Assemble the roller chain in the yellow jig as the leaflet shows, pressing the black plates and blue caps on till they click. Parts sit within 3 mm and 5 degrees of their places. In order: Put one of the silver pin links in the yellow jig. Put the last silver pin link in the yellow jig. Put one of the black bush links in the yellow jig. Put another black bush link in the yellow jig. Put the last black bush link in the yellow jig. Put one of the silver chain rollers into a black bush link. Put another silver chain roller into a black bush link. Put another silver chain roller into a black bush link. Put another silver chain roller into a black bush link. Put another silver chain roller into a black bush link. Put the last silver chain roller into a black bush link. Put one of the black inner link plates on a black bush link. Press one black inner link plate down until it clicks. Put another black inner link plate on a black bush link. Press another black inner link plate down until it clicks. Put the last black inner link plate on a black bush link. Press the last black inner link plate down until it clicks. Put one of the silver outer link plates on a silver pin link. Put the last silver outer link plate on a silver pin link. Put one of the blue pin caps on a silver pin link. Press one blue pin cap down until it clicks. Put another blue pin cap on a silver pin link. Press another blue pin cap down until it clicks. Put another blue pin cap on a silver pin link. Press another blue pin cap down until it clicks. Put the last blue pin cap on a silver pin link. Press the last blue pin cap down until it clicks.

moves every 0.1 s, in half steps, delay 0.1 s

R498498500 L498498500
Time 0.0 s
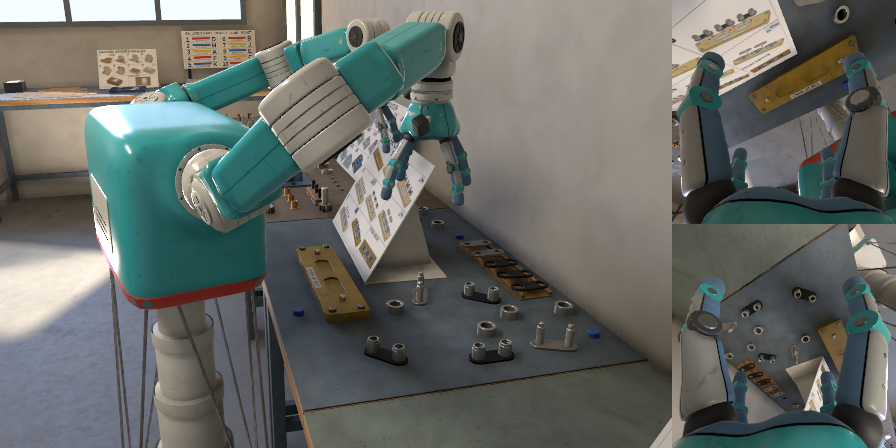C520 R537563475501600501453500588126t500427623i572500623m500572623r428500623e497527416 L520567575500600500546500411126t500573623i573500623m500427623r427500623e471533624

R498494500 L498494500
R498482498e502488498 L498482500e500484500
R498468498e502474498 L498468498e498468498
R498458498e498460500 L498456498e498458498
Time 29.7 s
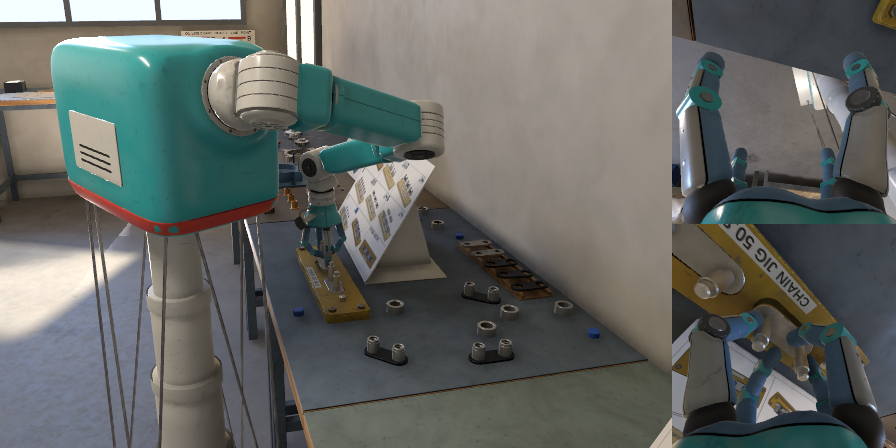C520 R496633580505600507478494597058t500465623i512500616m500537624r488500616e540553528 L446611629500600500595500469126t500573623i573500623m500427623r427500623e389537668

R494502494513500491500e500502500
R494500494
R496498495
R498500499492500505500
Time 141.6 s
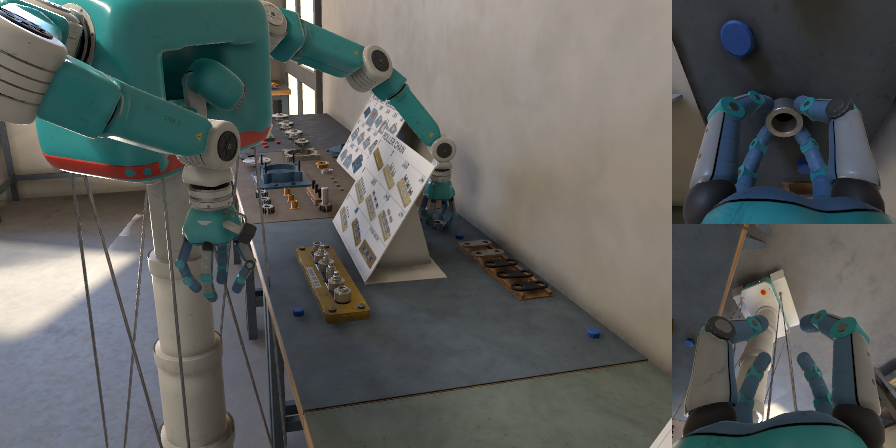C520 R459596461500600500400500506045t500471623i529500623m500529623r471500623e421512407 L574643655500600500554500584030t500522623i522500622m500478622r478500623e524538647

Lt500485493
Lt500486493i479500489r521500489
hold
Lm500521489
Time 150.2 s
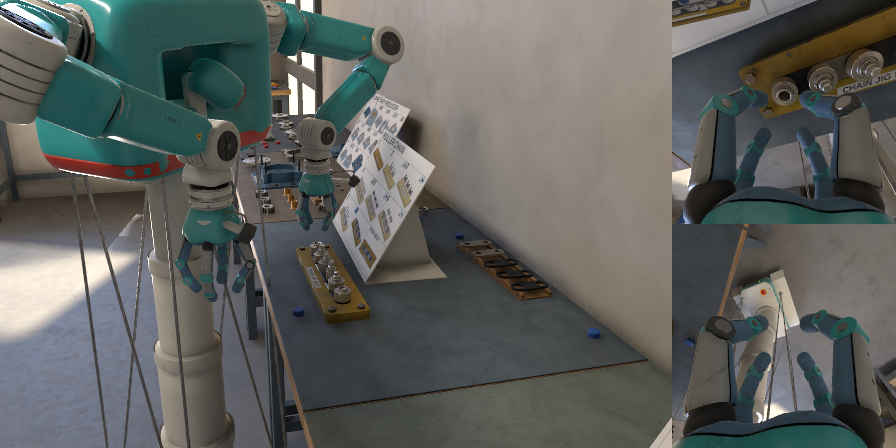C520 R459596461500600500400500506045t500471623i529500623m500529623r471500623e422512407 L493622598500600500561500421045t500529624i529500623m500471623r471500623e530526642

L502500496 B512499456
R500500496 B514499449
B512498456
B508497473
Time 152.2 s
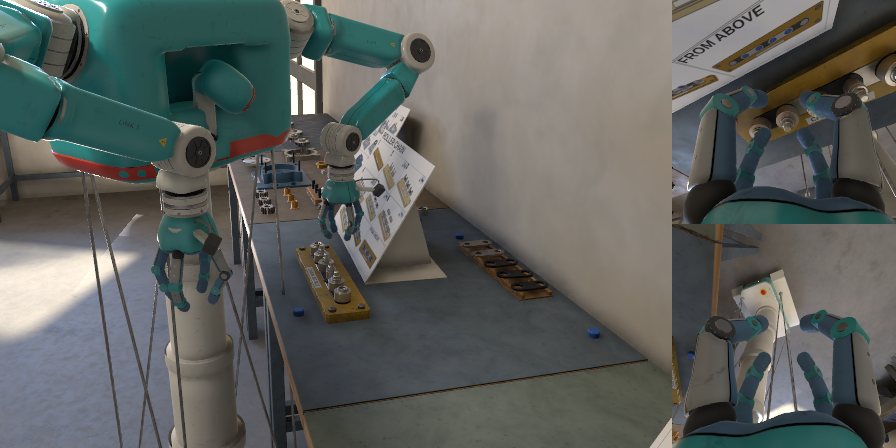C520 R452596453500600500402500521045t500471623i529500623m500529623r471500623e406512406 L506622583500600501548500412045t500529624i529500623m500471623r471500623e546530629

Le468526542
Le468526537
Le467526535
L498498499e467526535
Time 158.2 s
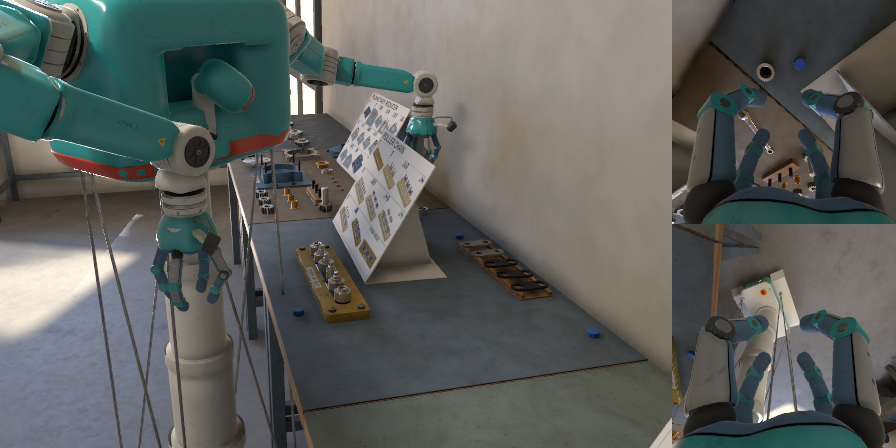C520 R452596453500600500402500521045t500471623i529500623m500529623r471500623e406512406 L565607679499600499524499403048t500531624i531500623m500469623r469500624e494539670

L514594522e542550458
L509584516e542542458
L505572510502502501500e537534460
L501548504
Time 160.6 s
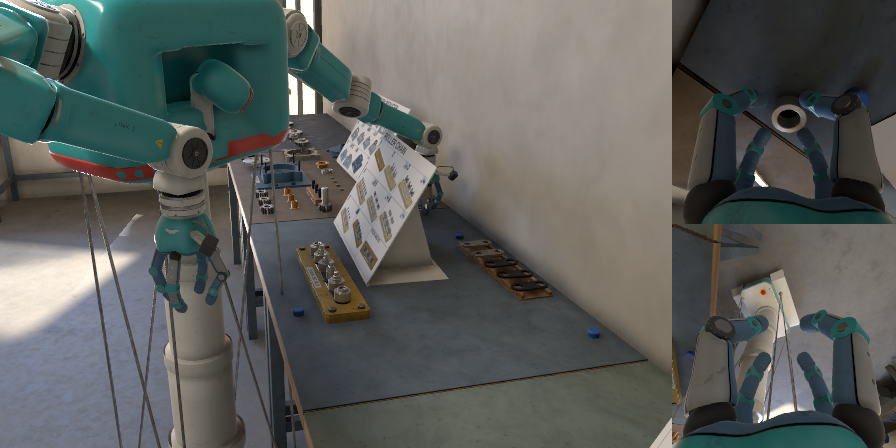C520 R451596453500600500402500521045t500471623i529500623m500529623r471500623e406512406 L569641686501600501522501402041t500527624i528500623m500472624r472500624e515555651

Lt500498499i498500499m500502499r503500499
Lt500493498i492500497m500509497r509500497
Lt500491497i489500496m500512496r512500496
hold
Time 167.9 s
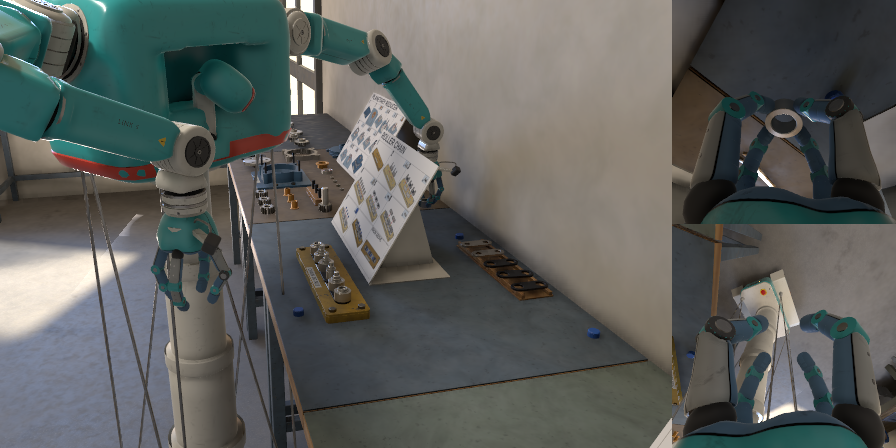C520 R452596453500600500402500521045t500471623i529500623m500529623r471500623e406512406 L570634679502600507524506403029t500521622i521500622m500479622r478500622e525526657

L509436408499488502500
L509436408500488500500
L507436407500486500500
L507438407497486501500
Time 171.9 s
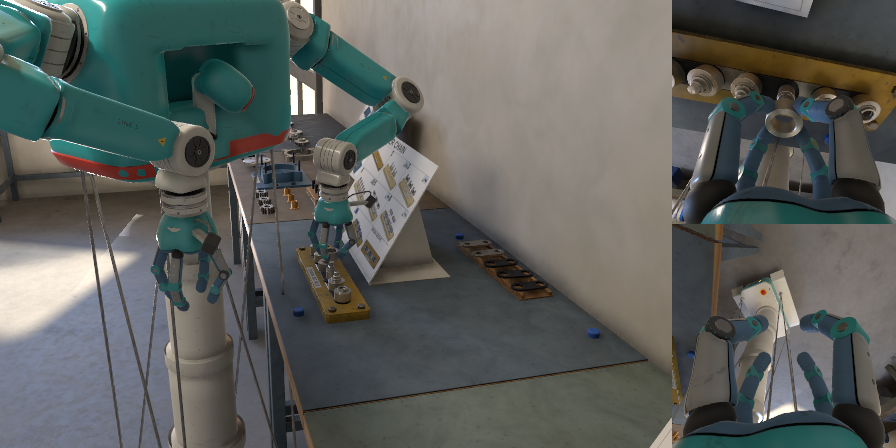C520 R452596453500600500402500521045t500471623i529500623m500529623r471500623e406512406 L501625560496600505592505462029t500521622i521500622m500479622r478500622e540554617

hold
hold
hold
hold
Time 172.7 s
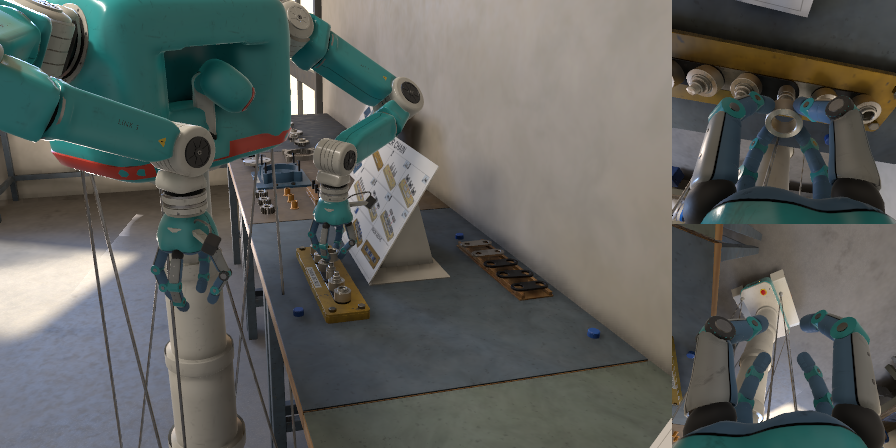C520 R452596453500600500402500521045t500471623i529500623m500529623r471500623e406512406 L501625560496600505592505462029t500521622i521500622m500479622r478500622e540554617

L497532501
L498534499
L498534499
L500530500
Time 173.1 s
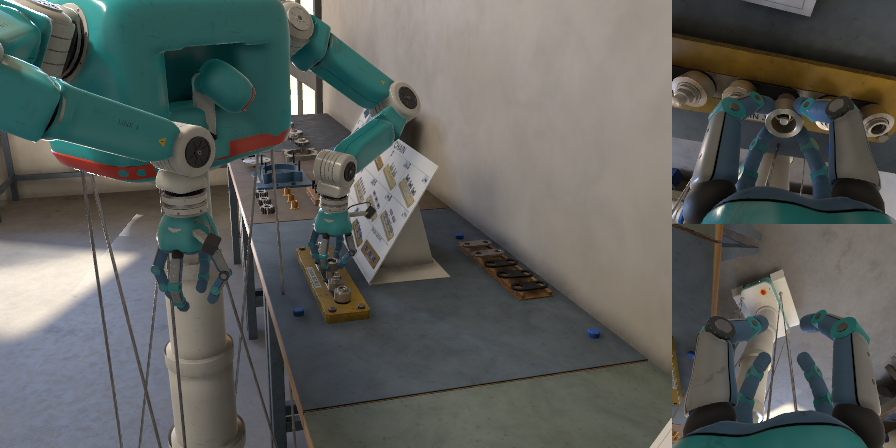C520 R452596453500600500402500521045t500471623i529500623m500529623r471500623e406512406 L501632560496600505592506462029t500521622i521500622m500479622r478500622e538557617

L499516502
L499504502
hold
hold
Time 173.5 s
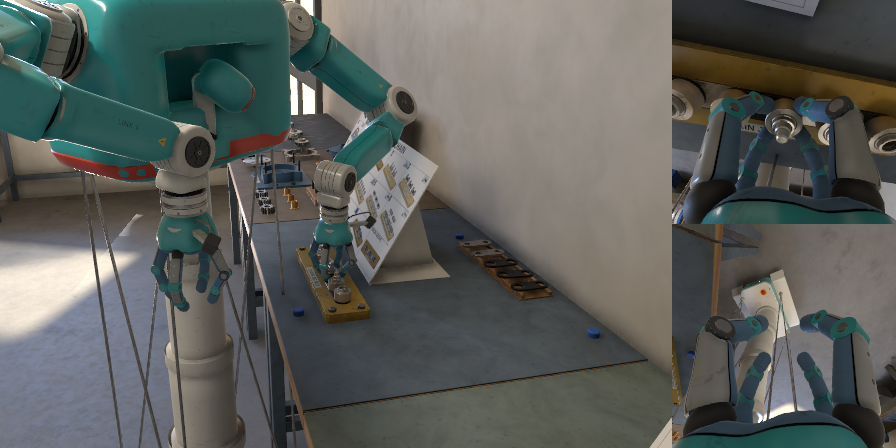C520 R452596453500600500402500521045t500471623i529500623m500529623r471500623e406512406 L501637560496600505592506462029t500521622i521500622m500479622r478500622e536559617

Lt500489495i484500493m500517492r517500492
Lt500496498i494500498m500506498r506500498
Lt500501500i501500500m500499500r499500500
Lt500502500i502500500m500498500r498500500
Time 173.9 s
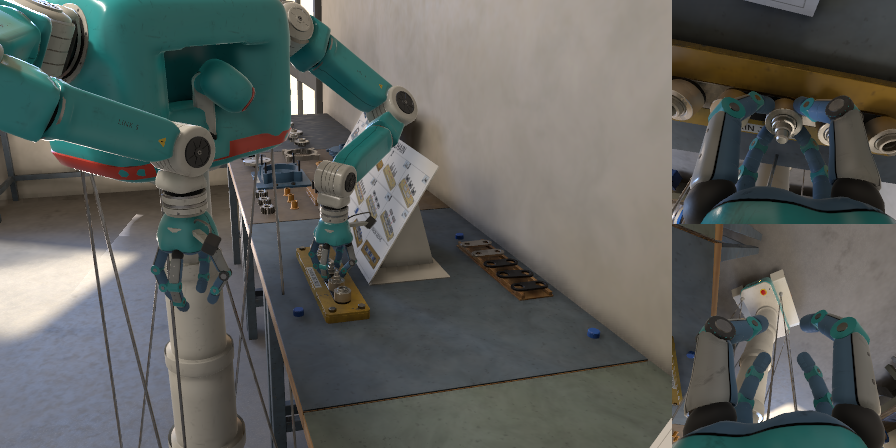C520 R452596453500600500402500521045t500471623i529500623m500529623r471500623e406512406 L501637561496600505592506462030t500522622i521500623m500478622r478500622e536559617

Lt500503500i503500500m500497500r497500500
Lt500504500i504500500m500496500r496500500
Lt500505500i505500500m500495500r495500500
L498498499
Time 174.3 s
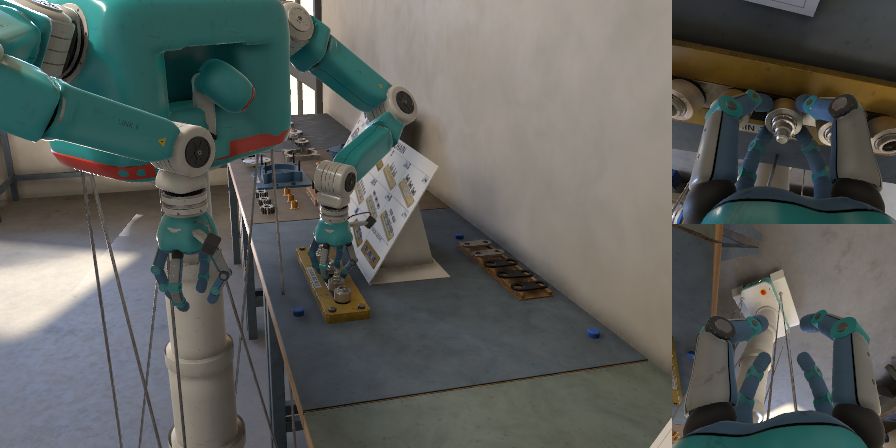C520 R452596453500600500402500521045t500471623i529500623m500529623r471500623e406512406 L501637561496600505592506462037t500525623i524500623m500475623r475500623e536559617

Li503500500
hold
hold
L499496502
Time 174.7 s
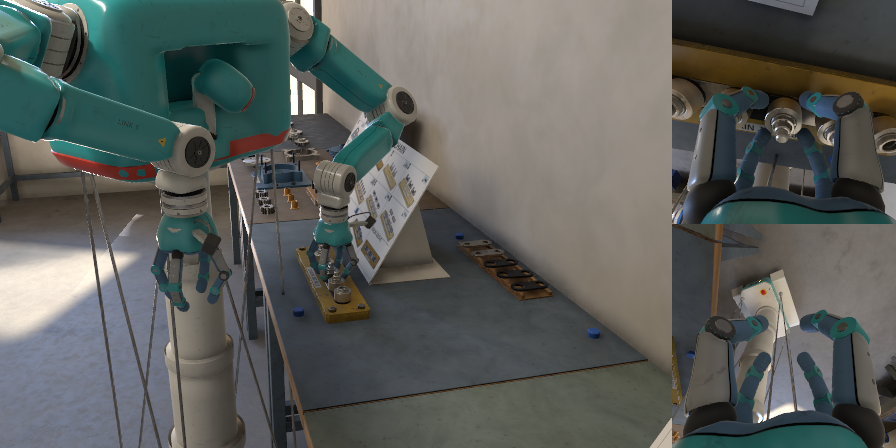C520 R452596453500600500402500521045t500471623i529500623m500529623r471500623e406512406 L501637560496600505592506462044t500529623i528500623m500471623r471500623e536559617

L499494502
hold
hold
hold
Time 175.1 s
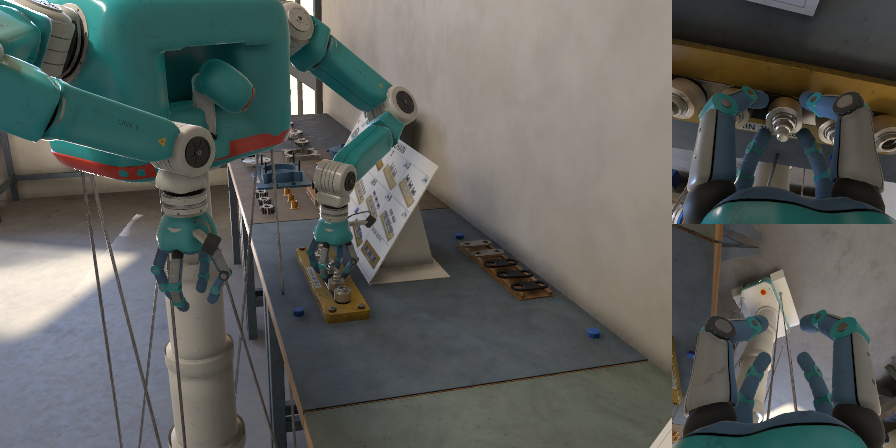C520 R452596453500600500402500521045t500471623i529500623m500529623r471500623e406512406 L501636561496600505592506462044t500529623i529500623m500471623r471500623e537559617

Lt500503501i504500501m500497501r496500502
Lt500513504i516500503m500487504r483500504
Lt500526504i538500501m500472504r462500501
Lt500537500i557500490m500463500r444500489
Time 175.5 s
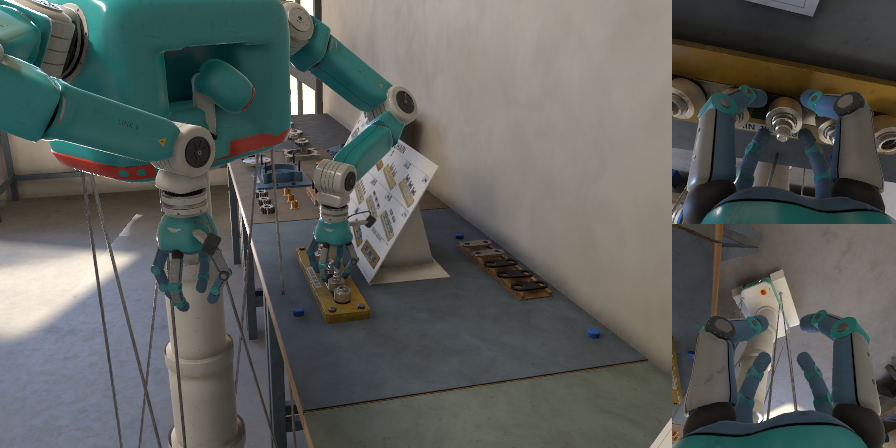C520 R452596453500600500402500521045t500471623i529500623m500529623r471500623e406512406 L501636561496600505592505462051t500532624i533500624m500468624r467500625e537559617

Lt500529498i552500484m500467497r449500483
Lt500520496i534500484
hold
Li506500495r493500495
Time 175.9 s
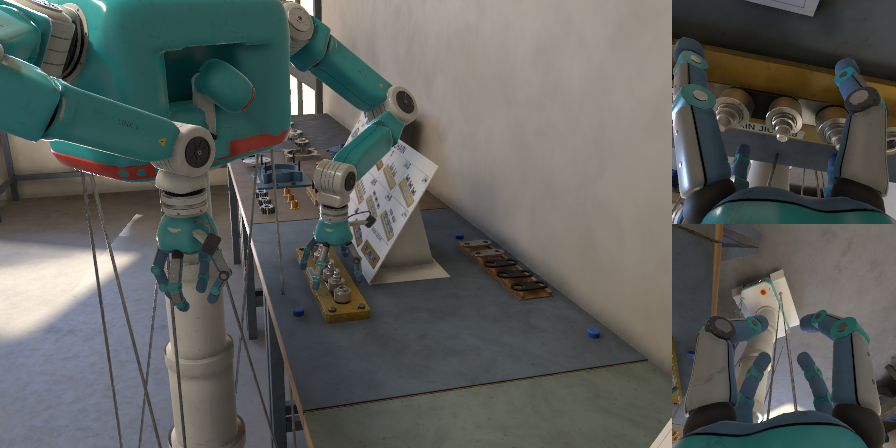C520 R452596453500600500402500521045t500471623i529500623m500529623r471500623e406512406 L501636561496600505592505462125t500568624i590500614m500431625r411500614e537559617

Li503500497
L498482499
L500454500
L511436487500508500500i503500497
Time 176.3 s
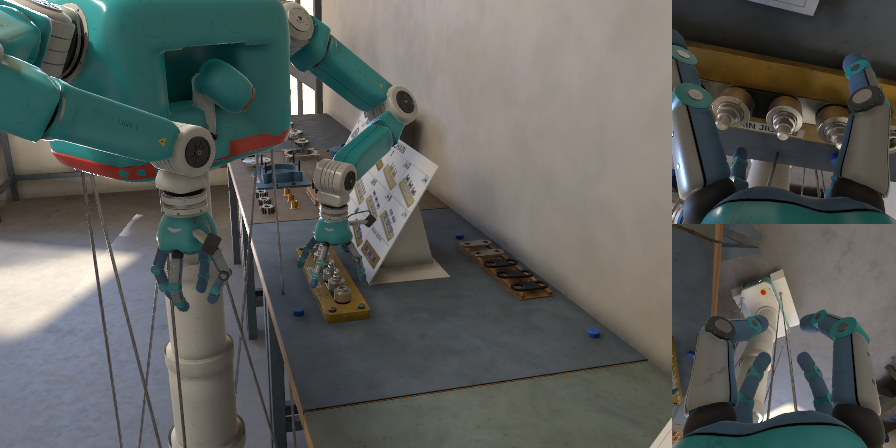C520 R452596453500600500402500521045t500471623i529500623m500529623r471500623e406512406 L501635560496600505592506462126t500572623i594500610m500427624r404500609e537559617

L527432461498524499500i503500497e537462460
L546444442498542499500t500491500i503500497m500508499
L567464435500556500500t500487500m500512499
L584480441500562500500t500488500m500511499
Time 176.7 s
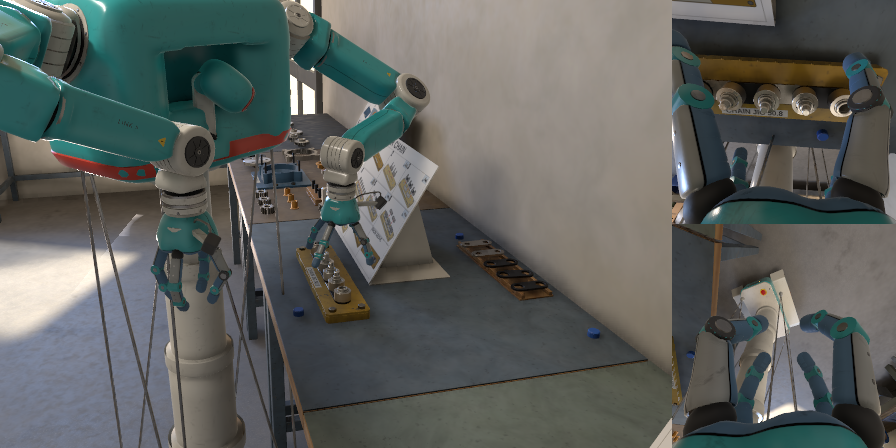C520 R452596453500600500402500521045t500471623i529500623m500529623r471500623e406512406 L507622553497600505584505446126t500571623i594500611m500429624r404500609e544551611

L596490457498564499500t500491500m500511500
L605496473496564499500t500494500i503500497m500505500
L609502485496562499500t500495500m500505500
L610506494498562499500t500503500m500504500
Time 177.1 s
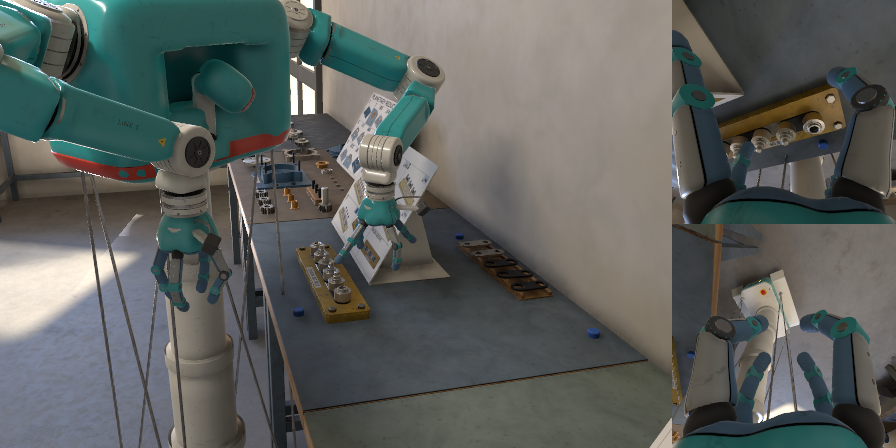C520 R452596453500600500402500521045t500471623i529500623m500529623r471500623e406512406 L528620543500600505550504414101t500557623i593500611m500443623r404500609e550540604

L609508498497560501500t500498501i502500498m500514500r502500501
L610508501497560501500t500499500i504500497m500502500r500500499
L610506501498560499500t500496500m500506500r500500499
L608506506498562499500i502500498m500495500r498500498
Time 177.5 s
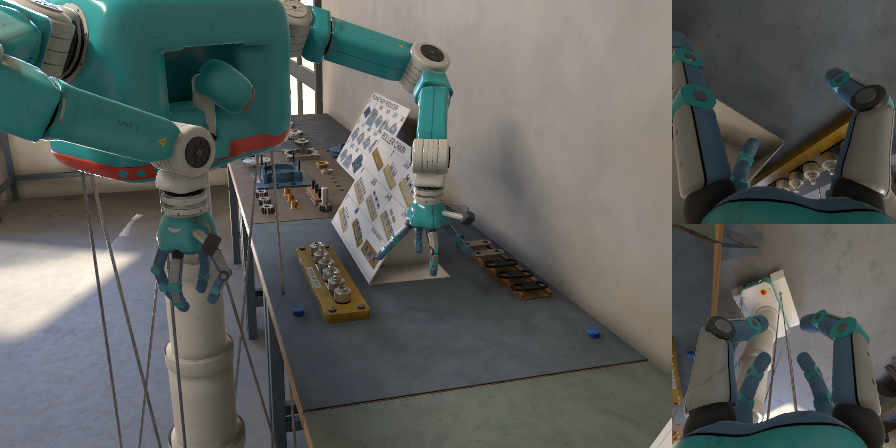C520 R452596453500600500402500521045t500471623i529500623m500529623r471500623e406512406 L552622542501600503507503400091t500555624i592500612m500451623r406500610e553534604

L605506516498564499500i503500497r499500500
L601506531498566499500i503500497r499500500
L592504547497566501500i503500497
L581502566499566502500
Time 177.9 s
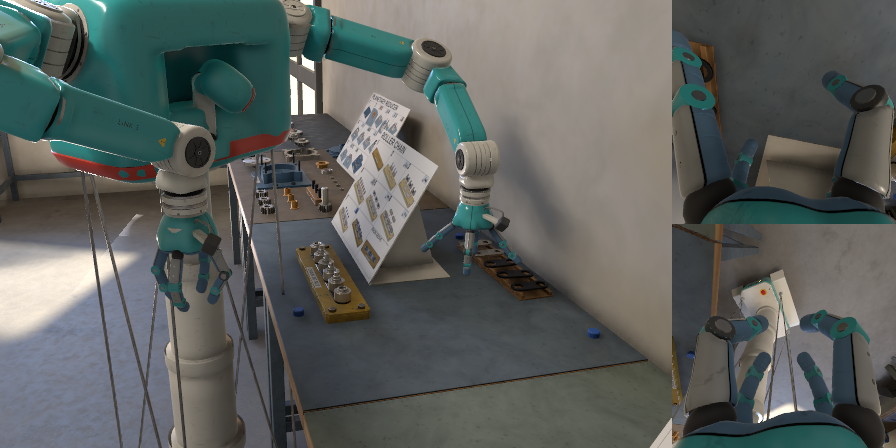C520 R452596453500600500402500521045t500471623i529500623m500529623r471500623e406512406 L576623546502600501461502408093t500553624i593500611m500447623r403500608e553532603

L569502581500564500500i503500497
L559500593500564500500
L548500598499562502500
L543508596499558502500
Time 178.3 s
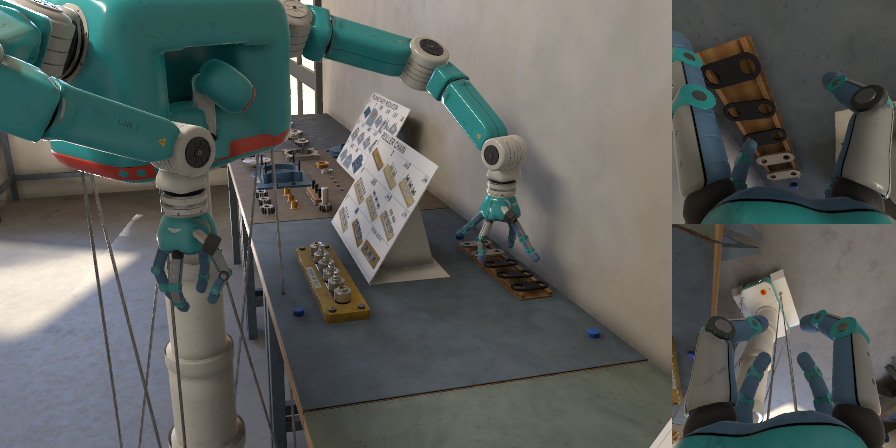C520 R452596453500600500402500521045t500471623i529500623m500529623r471500623e406512406 L591624563501600500423501436093t500553624i593500612m500447623r404500608e552531610

L538524592500554500500
L529538569500542500500
L517548542500526500500
L507540517500512500500
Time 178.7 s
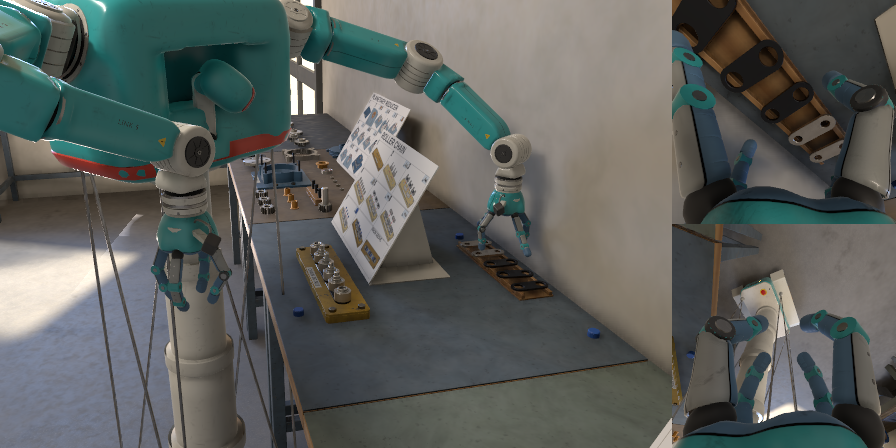C520 R452596453500600500402500521045t500471623i529500623m500529623r471500623e406512406 L600630582500600500405500470093t500553624i593500612m500447623r404500608e550535615

L500518506
hold
hold
hold
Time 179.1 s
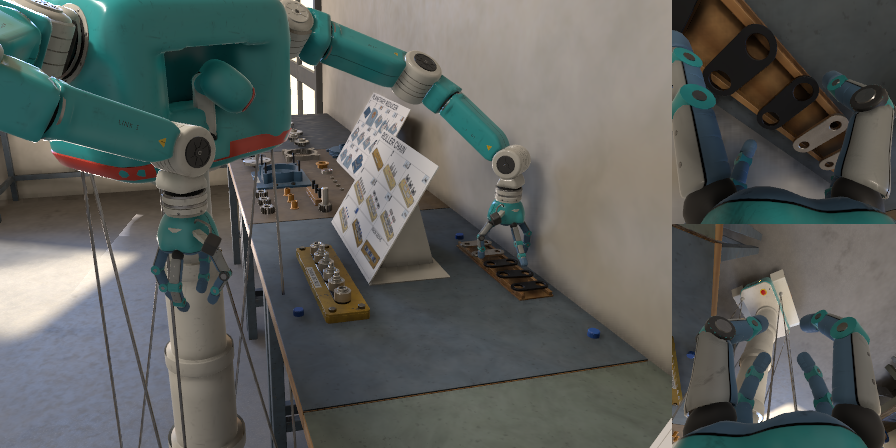C520 R452596453500600500402500521045t500471623i529500623m500529623r471500623e406512406 L600635584500600500403500475093t500553624i593500612m500447623r404500608e549539613

L500510500
L500522500500502500500
L497528501
L497526501501502498500
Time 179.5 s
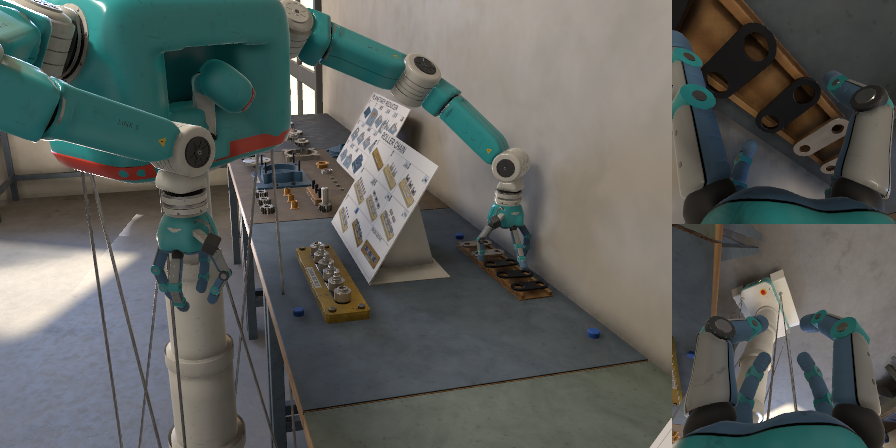C520 R452596453500600500402500521045t500471623i529500623m500529623r471500623e406512406 L601638584500600500403500476093t500553624i593500612m500447623r404500608e548542611

L497514501
hold
hold
Lt500496500m500504500
Lt500488500m500512500
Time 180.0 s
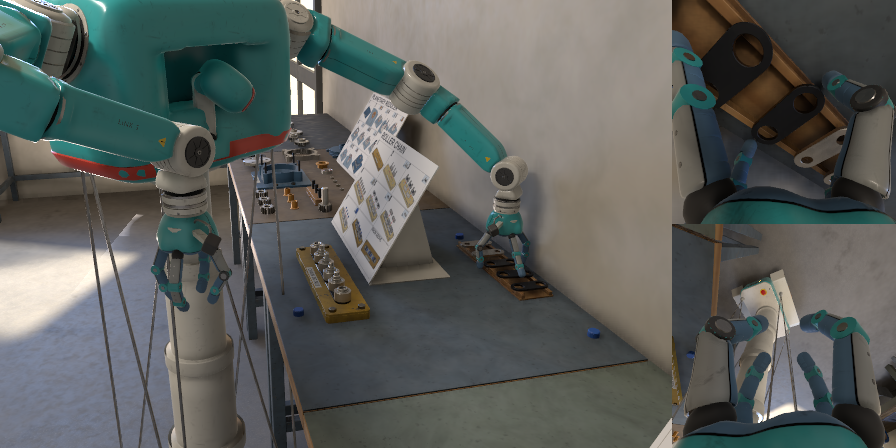C520 R452596453500600500402500521045t500471623i529500623m500529623r471500623e406512406 L600642585500600500403500476093t500553624i593500612m500447623r404500608e548545609

hold
Lt500496500m500505500
Lt500496499i502500498m500512499r501500501
Lt500486497i500500499m500526495r504500503
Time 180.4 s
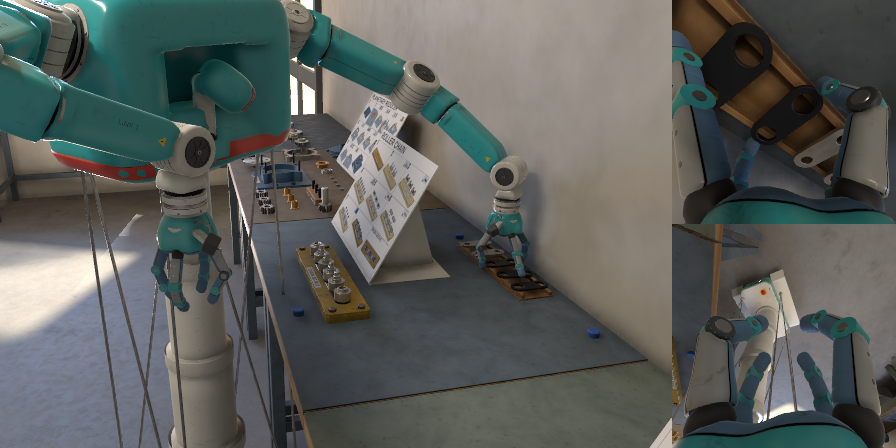C520 R452596453500600500402500521045t500471623i529500623m500529623r471500623e406512406 L600642585500600500403500476081t500547624i593500612m500452623r404500608e548545609

Lt500478495i497500502m500536490r506500505
Li496500503m500533491
Lt500473494i496500503m500536489r505500504
Lr505500504
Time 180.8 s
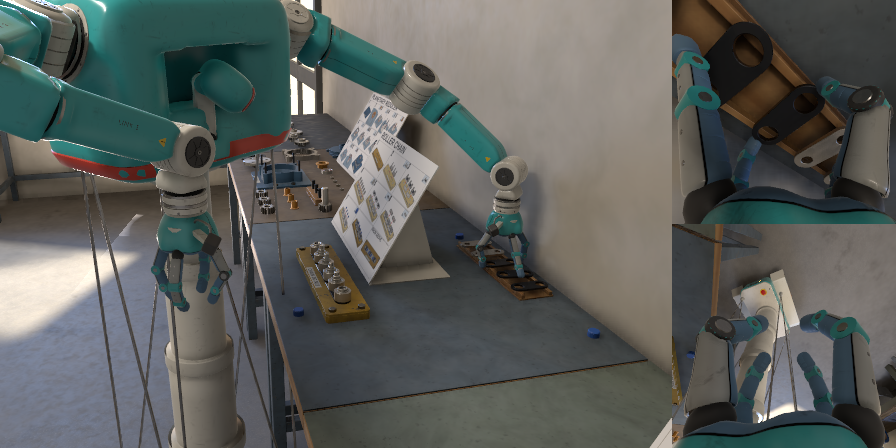C520 R452596453500600500402500521045t500471623i529500623m500529623r471500623e406512406 L600642585500600500403500476079t500547623i588500616m500455623r408500612e548545609

Li499500500r506500504
L498492499r506500504
L498470499
L495442496500496500500i501500499r504500503
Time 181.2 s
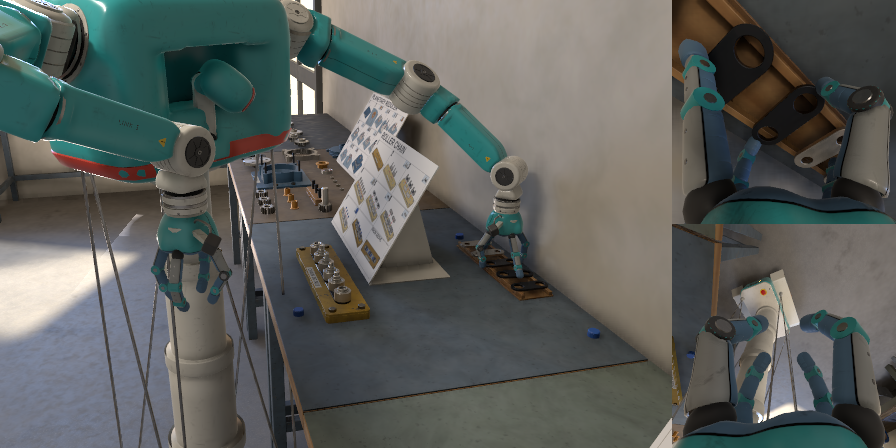C520 R452596453500600500402500521045t500471623i529500623m500529623r471500623e406512406 L600641584500600500403500476078t500546623i584500618m500455623r415500617e548544609

L475424481500488500500
L451424466499478502500
L431444448499470502500r499500499
L418472437500464500500e507468505
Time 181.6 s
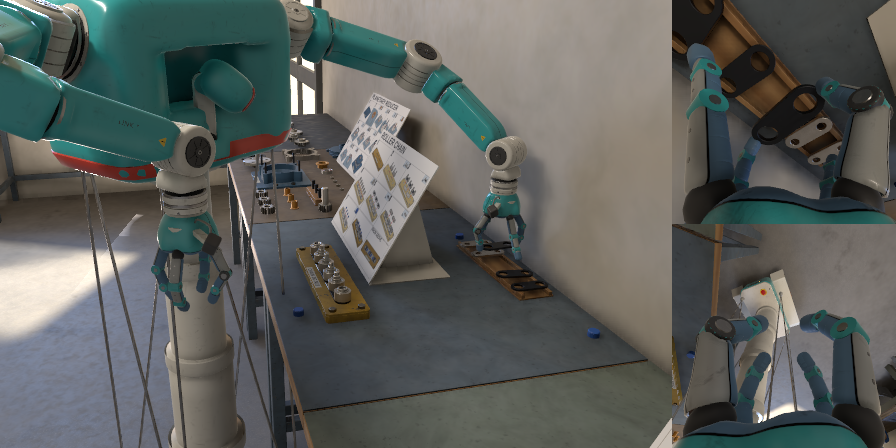C520 R452596453500600500402500521045t500471623i529500623m500529623r471500623e406512406 L595627580500600500405500468078t500546623i581500620m500455623r418500619e550532618

L412490431500460500500e508482488
L412494431499460502500e506498483
L412496431499460502500
L411498433500458500500
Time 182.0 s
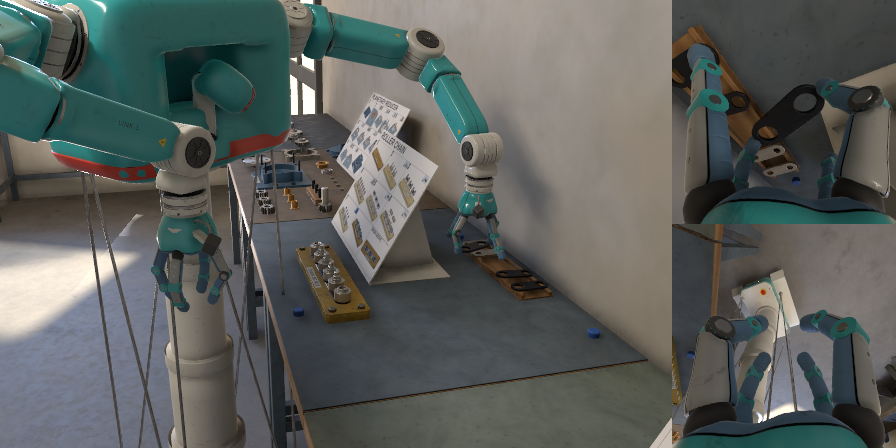C520 R452596453500600500402500521045t500471623i529500623m500529623r471500623e406512406 L577624565500600500418500443078t500546623i581500620m500455623r420500621e551527618

L411498435500458500500
L408496436499458502500
L408496442499458502500
L400498452500458500500
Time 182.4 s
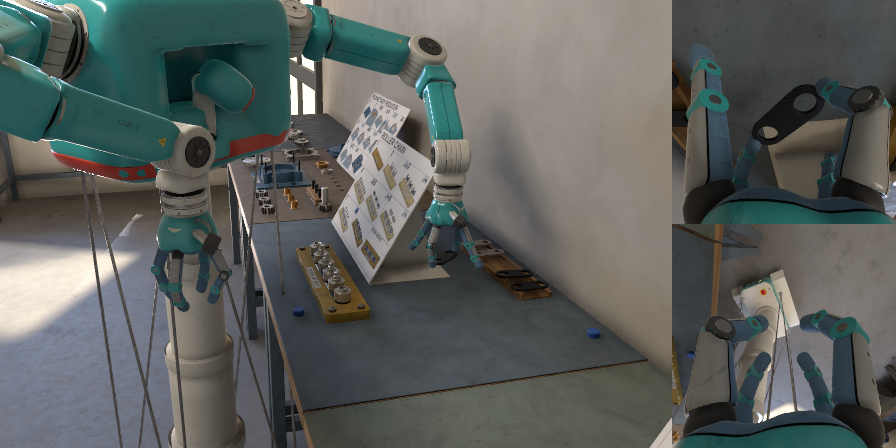C520 R452596453500600500402500521045t500471623i529500623m500529623r471500623e406512406 L558624551500600500439500421078t500546623i581500620m500455623r420500621e552531611

L395498474500456500500
L392496494500456500500
L393496520500458500500
L397498540500458500500
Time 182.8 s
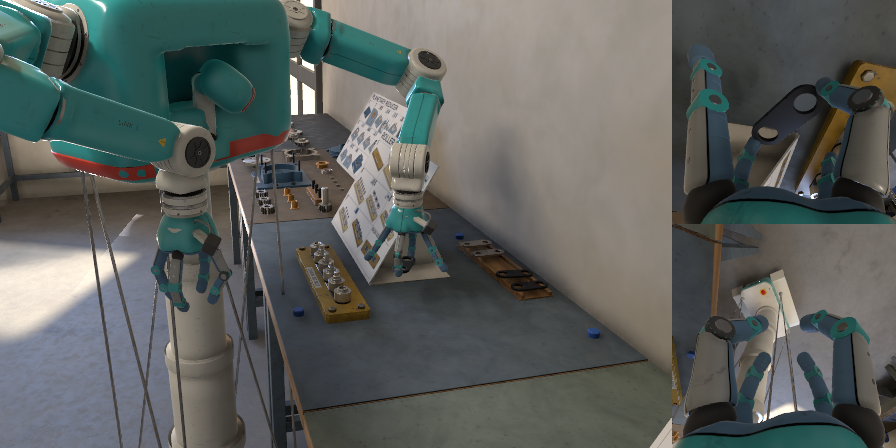C520 R452596453500600500402500521045t500471623i529500623m500529623r471500623e406512406 L536624544500600500467500406078t500546623i581500620m500455623r420500621e551539607

L404498555502458501500e482528534
L408496563502458501500e477530541
L412498569500458500500e472532550
L419500569500462500500
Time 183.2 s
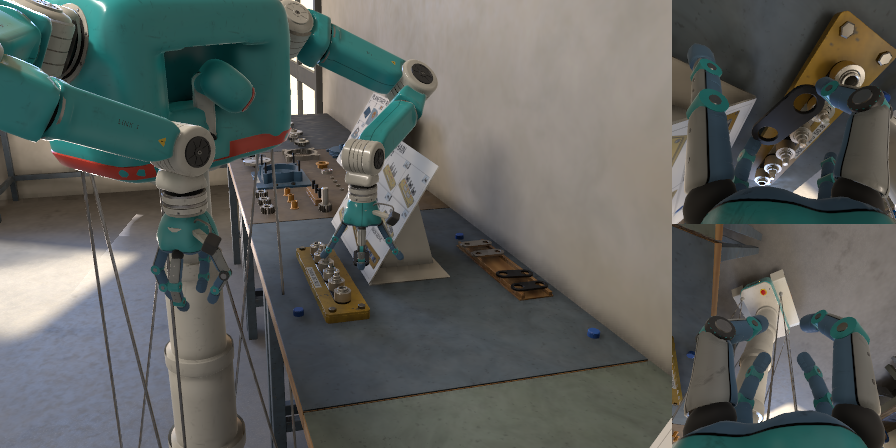C520 R452596453500600500402500521045t500471623i529500623m500529623r471500623e406512406 L515624554500600500498500400078t500546623i581500620m500455623r420500621e546546614

L436510556499470502500
L457522538500480500500
L478516520502490501500
hold
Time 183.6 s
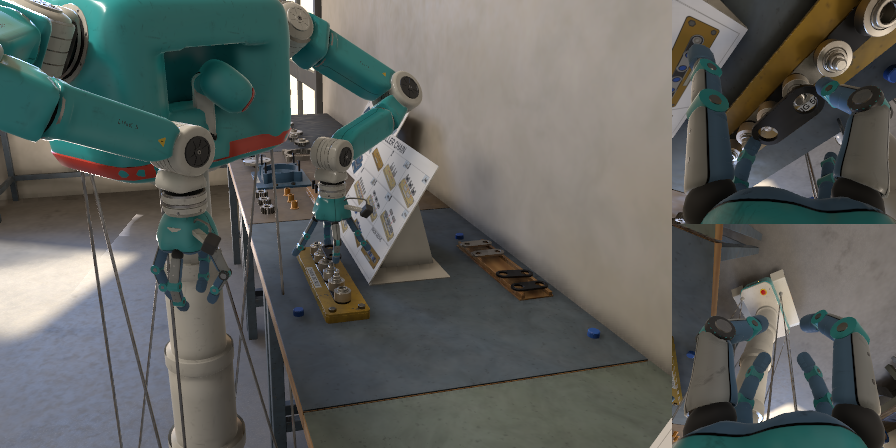C520 R452596453500600500402500521045t500471623i529500623m500529623r471500623e406512406 L501627566500600500521500402078t500546623i581500620m500455623r420500621e539552623

L500498500
hold
L499500502
L501506503499498504500
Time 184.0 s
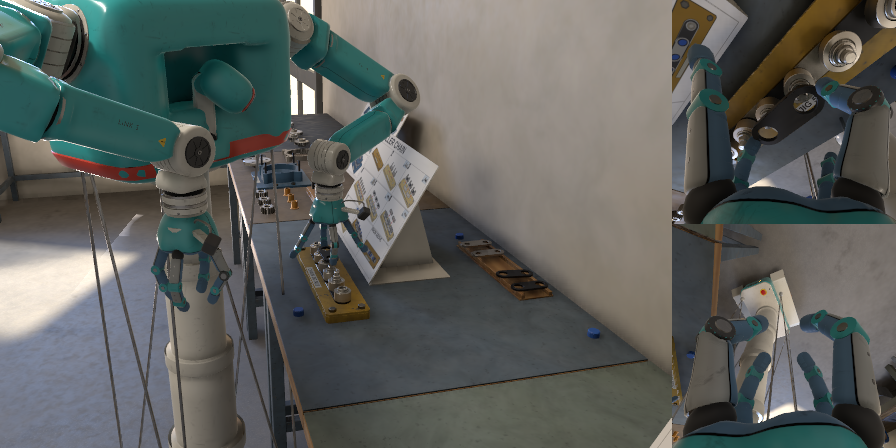C520 R452596453500600500402500521045t500471623i529500623m500529623r471500623e406512406 L500628567499600500522500402078t500546623i581500620m500455623r420500621e538553624

L501512503497498509500
L502514501497500509500
L502514501497500508500
L499510502
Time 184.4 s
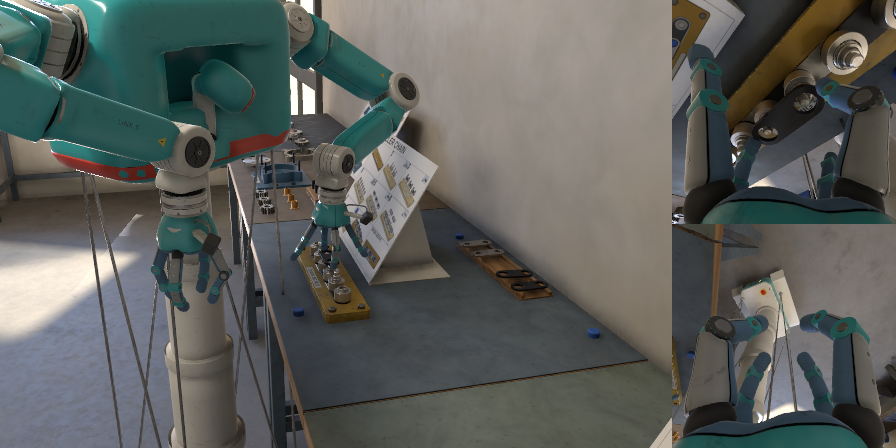C520 R452596453500600500402500521045t500471623i529500623m500529623r471500623e406512406 L500630567495600499522500403078t500546623i581500620m500455623r420500621e538552625

L501508503499500502500
L502506501
L502504501
hold
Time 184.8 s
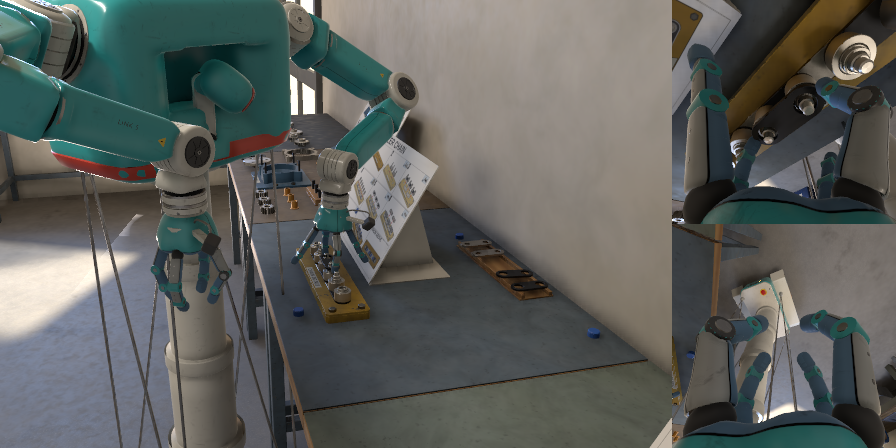C520 R452596453500600500402500521045t500471623i529500623m500529623r471500623e406512406 L501633567492600498523500403078t500546623i581500620m500455623r420500621e538552626

L497500501
L496500501
L494500500
L494500500501500498500
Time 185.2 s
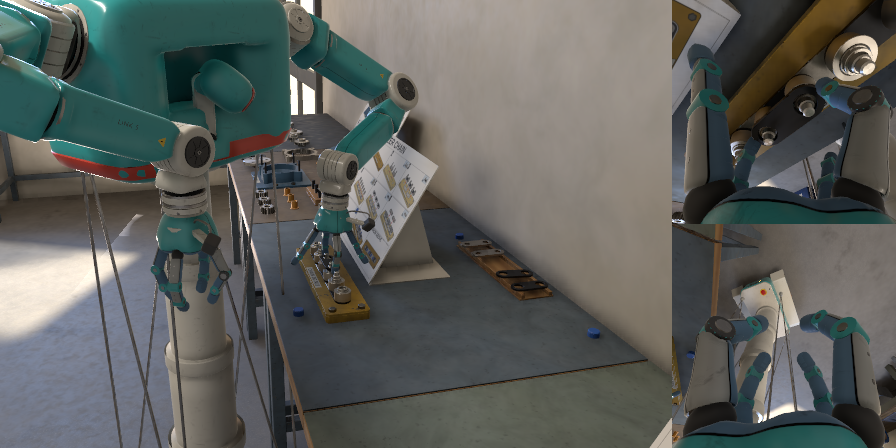C520 R452596453500600500402500521045t500471623i529500623m500529623r471500623e406512406 L500633567492600498523500403078t500546623i581500620m500455623r420500621e538552626

L494500498501500496500
L496498499502500494500
L500498500501500492500
L500498500500500494500
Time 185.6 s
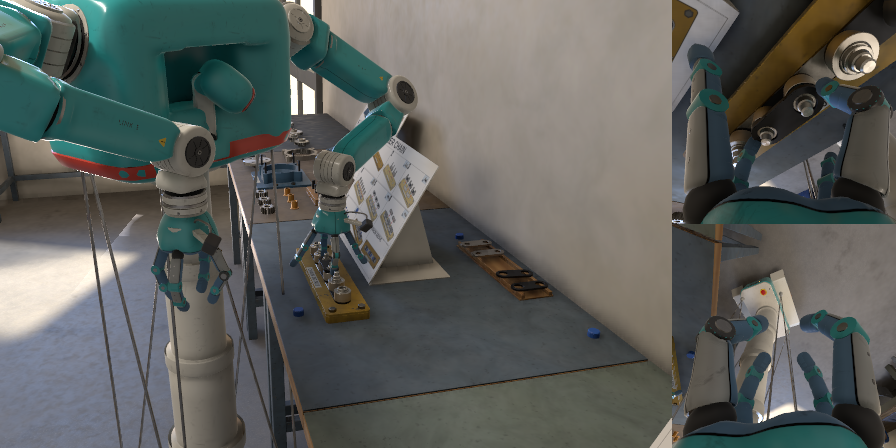C520 R452596453500600500402500521045t500471623i529500623m500529623r471500623e406512406 L500634567495600499522500403078t500546623i581500620m500455623r420500621e537554625

L502498501501500496500
hold
hold
Lt500480496i503500498m500528493
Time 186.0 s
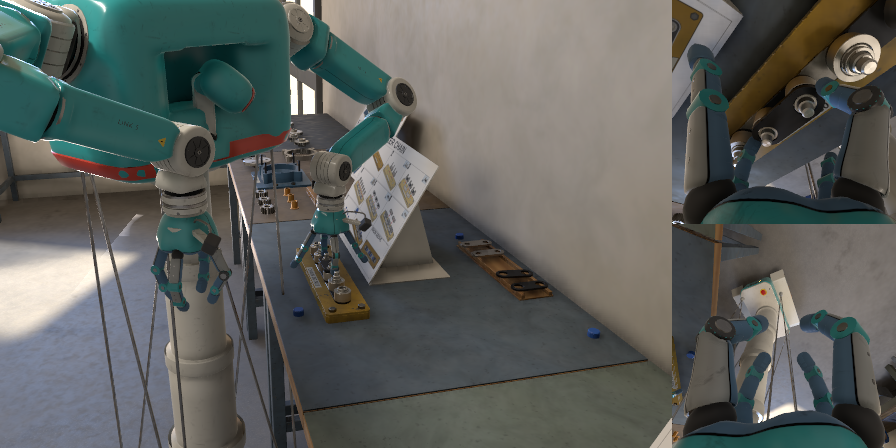C520 R452596453500600500402500521045t500471623i529500623m500529623r471500623e406512406 L500634567498600500522500403078t500546623i581500620m500455623r420500621e537555624

Lt500493499i501500499m500510499r499500499
Lt500501500i501500500m500499500r499500500
Lt500502500m500498500
Lt500503500m500497500
Lt500504500m500497500
Lt500505500i508500495m500495500r492500495
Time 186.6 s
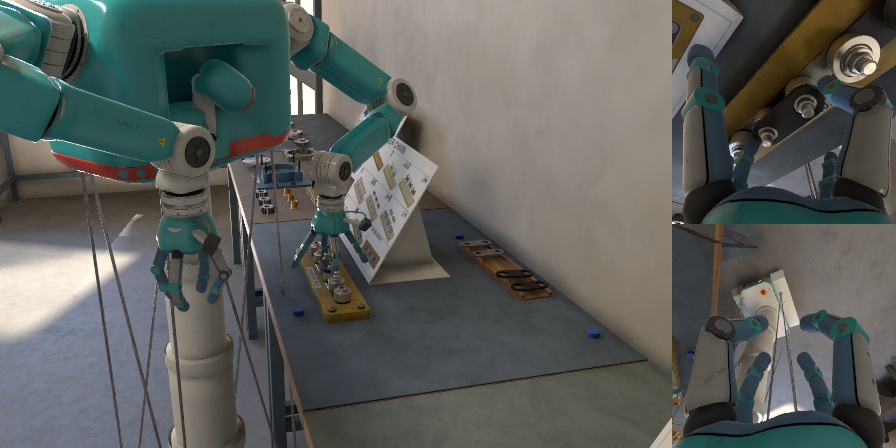C520 R452596453500600500402500521045t500471623i529500623m500529623r471500623e406512406 L500634567498600500522500403084t500549623i581500620m500452623r420500621e537555624

Lt500503500i508500494m500496500r492500495
Lr488500491
Li508500494r493500494
L497496501i509500493
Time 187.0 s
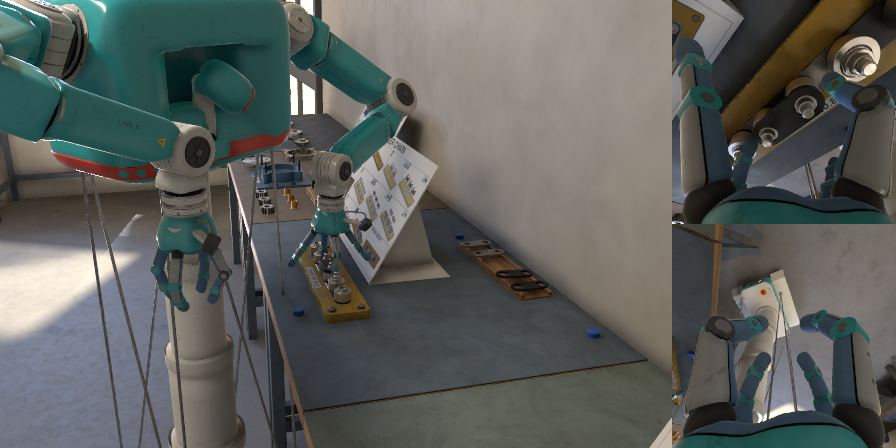C520 R452596453500600500402500521045t500471623i529500623m500529623r471500623e406512406 L500634567498600500522500403092t500553623i586500617m500448623r413500616e537555624

L497490501i507500495
L497482501501500498500r496500497
L498482499499500496500i503500497
L498488499i503500497
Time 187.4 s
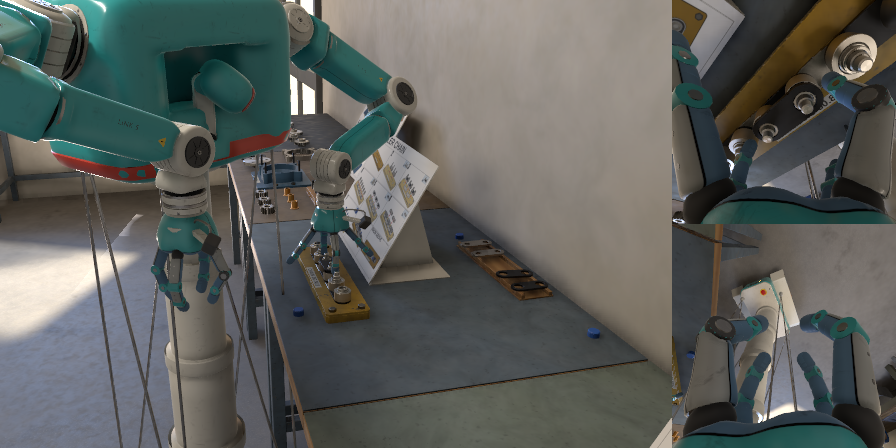C520 R452596453500600500402500521045t500471623i529500623m500529623r471500623e406512406 L500632567499600500522500403092t500553623i593500611m500447623r411500615e537554624

L497492501501500498500r497500497
Lr497500497
Lr497500497
Lt500496500m500505500r495500496
